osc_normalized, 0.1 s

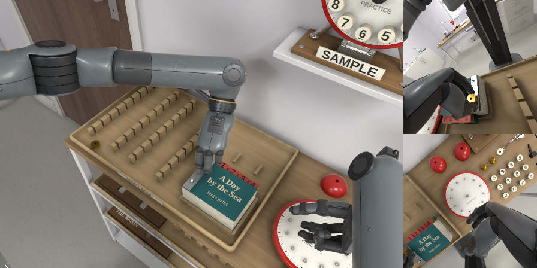R 534 -314 168, -28 81 -52, 16 -50 -85, 45, tips 17 16 123, 26 78 125, 6 78 124, -13 40 66. L 551 -52 103, 0 0 -100, 88 47 0, 17, tips 18 -29 123, 25 -63 124, 6 -63 124, -14 -43 56. Base. Camera 193 -340 727, 50 43 -75, 67 -74 2

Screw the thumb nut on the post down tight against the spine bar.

[0.000, 0.000, 0.000, 0.000, 0.000, 0.000, 0.06, 0.000, 0.000, 0.000, 0.000, 0.000, 0.000, 0.000, 0.000, 0.000, 0.000, 0.000, 0.000, -0.001, -0.002, 0.000, -0.006, 0.002, -0.051, 0.62, 0.001, 0.014, 0.003, 0.000, -0.011, 0.002, 0.000, -0.010, 0.003, 0.000, 0.000, 0.000, 0.000, 0.000, 0.000]
